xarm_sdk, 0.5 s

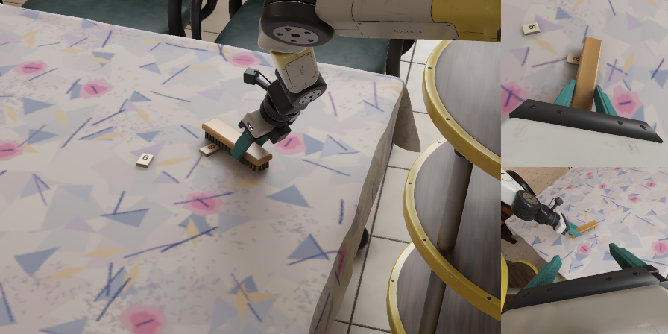R 458 -405 769, 52 52 -68, 70 -72 -2, 110. L 620 -188 550, 44 -28 -85, -55 -84 0, 43. Camera 276 1169 1532, 19 -78 -59, -97 -26 3
right.set_servo_cartesian([457.6, -405.1, 769.3, -177.9, -47.4, 42.6])
right.set_gripper_position(850)
left.set_servo_cartesian([620.3, -188.4, 550.1, -179.8, -31.5, -33.3])
left.set_gripper_position(333)

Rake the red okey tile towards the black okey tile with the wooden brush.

right.set_servo_cartesian([457.5, -405.1, 769.3, -178.0, -47.4, 42.7])
left.set_servo_cartesian([662.2, -121.8, 550.6, -179.8, -31.6, -33.3])
left.set_gripper_position(258)
